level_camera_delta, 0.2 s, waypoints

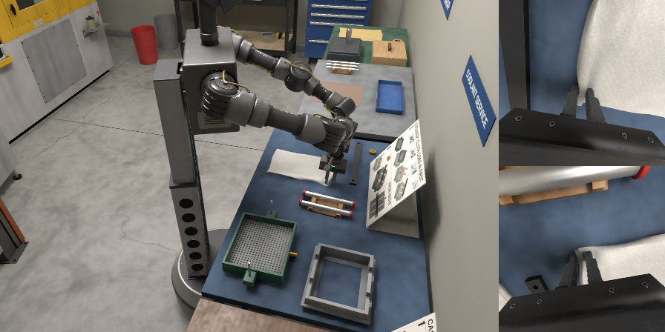R 322 1091 1264, -6 100 2, -95 -6 29, 16. L 365 1091 1415, -6 100 2, -95 -6 29, 16. Base. Camera 1954, -2 62 79, 100 3 0

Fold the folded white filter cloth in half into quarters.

R491503503501500502492 L491503502500500501493 B500500500
